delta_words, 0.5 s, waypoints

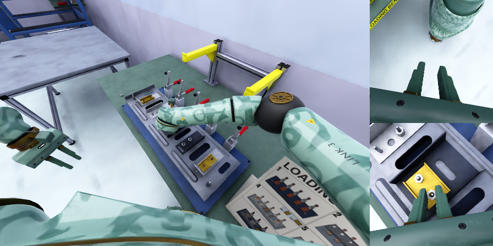R -67 488 363, -7 86 50, 99 -2 17, 15. L -398 429 161, 34 93 -13, -34 0 -94, 24. Base. Head 10 52. Camera 588, 0 79 62, 100 0 0

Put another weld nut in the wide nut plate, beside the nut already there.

R left 1 down 14 tipaway 0 close 15 L right 0 B500500500
